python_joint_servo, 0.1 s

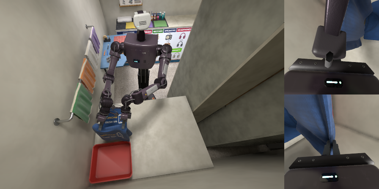R joints 52 13 -25 73 -10 -78 -66, 773 -208 440, 69 -23 -68, 72 15 68, 7. L joints 66 -1 -42 59 -48 -66 4, 739 -44 440, 69 -8 -72, -72 -15 -68, 8. Torso joints 915. Base. Camera 912 133 1212, -51 -8 -85, -13 99 -2
right.servo_j([0.903, 0.221, -0.438, 1.271, -0.166, -1.365, -1.146])
right.gripper.move(0.007)
left.servo_j([1.159, -0.021, -0.728, 1.035, -0.832, -1.157, 0.075])
left.gripper.move(0.008)
torso.move(0.915)
base.move(0.000, 0.000, 0.000)

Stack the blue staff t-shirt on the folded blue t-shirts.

right.servo_j([0.928, 0.232, -0.447, 1.217, -0.166, -1.319, -1.153])
right.gripper.move(0.005)
left.servo_j([1.188, -0.055, -0.766, 0.964, -0.751, -1.136, 0.034])
left.gripper.move(0.004)
